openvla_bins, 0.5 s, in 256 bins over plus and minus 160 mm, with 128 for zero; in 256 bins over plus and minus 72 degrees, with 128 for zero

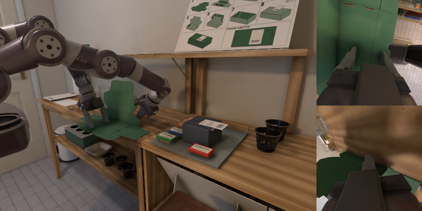R -97 58 900, -52 60 61, 58 77 -27, 0. L -293 87 893, 36 93 -1, -65 24 -72, 74. Base. Camera 1134, -3 -96 -27

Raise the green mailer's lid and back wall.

135 130 127 129 127 129 0 128 128 128 128 128 128 203 128 128 128
